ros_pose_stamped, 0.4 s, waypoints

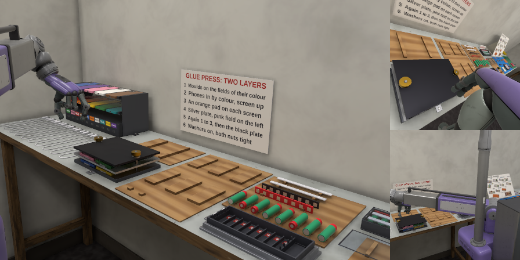R 547 456 974, 0 0 -100, 56 -83 0, 60, tips 15 10 122, 24 85 123, 6 85 123, -9 32 79, -18 32 70. Base. Camera 0 -559 1237, 71 65 -27, 68 -74 2
pose: {position: {x: 0.5470, y: 0.4560, z: 0.9742}, orientation: {x: 0.956, y: 0.293, z: 0.000, w: 0.002}}
gripper: {position: 0.0598}
thumb: {thumb_x: 0.0153, thumb_y: 0.0102, thumb_z: 0.1217}
index: {index_x: 0.0239, index_y: 0.0850, index_z: 0.1232}
middle: {middle_x: 0.0065, middle_y: 0.0849, middle_z: 0.1229}
ring: {ring_x: -0.0088, ring_y: 0.0315, ring_z: 0.0787}
little: {little_x: -0.0180, little_y: 0.0320, little_z: 0.0702}
base: {forward: 0.0000, left: 0.0000, turn_left: 0.000}

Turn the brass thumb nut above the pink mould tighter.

finished: true
